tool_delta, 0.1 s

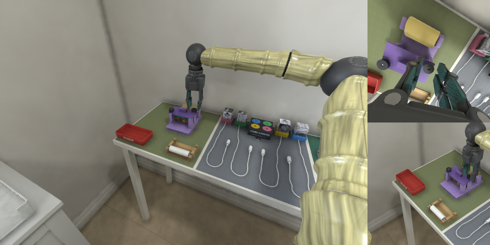R 52 367 699, 0 100 1, 96 0 -27, 35. Base. Head -25 34. Camera 497, 0 56 83, 100 0 0

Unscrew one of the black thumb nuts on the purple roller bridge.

R500499500500500551500 B500500500 E500500
